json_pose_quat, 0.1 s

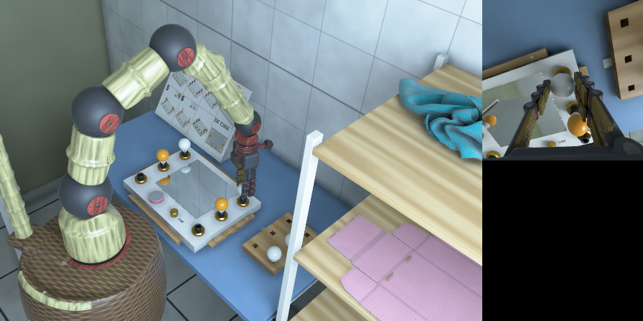R 508 -237 107, 1 0 -100, -64 -77 0, 42. Base. Camera -645 -665 1307, 70 27 -66, 40 -92 5
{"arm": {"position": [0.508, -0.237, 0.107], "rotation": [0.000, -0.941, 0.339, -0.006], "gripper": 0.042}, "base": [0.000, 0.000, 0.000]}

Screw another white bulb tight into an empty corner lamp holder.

{"arm": {"position": [0.509, -0.238, 0.107], "rotation": [0.000, -0.925, 0.380, -0.005], "gripper": 0.039}}
